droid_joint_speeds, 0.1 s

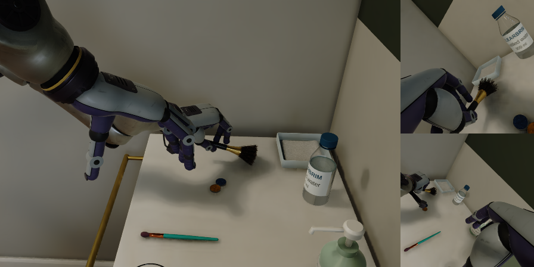R joints -14 18 104 -49 33 43, 568 -223 1033, 0 0 -100, 100 0 0, 106, tips 16 -12 136, 28 115 137, 5 116 138, -18 116 134. L joints -16 74 64 -113 39 110, 806 34 819, 36 16 -92, -91 -13 -38, 11, tips 20 -45 136, 25 -81 138, 6 -64 136, -11 -24 77. Camera 492 -634 1360, 31 76 -57, 93 -38 0

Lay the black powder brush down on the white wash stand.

[0.00, 0.00, 0.00, 0.00, 0.00, 0.00, 0.00, 0.000, 0.000, 0.000, 0.000, 0.000, 0.000, 0.000, 0.000, 0.000, 0.000, 0.000, 0.000, 0.16, 0.09, -0.36, 0.39, -0.53, 0.04, 1.00, 0.000, 0.000, 0.000, 0.000, 0.000, 0.000, 0.000, 0.000, 0.000, 0.000, 0.000, 0.000]
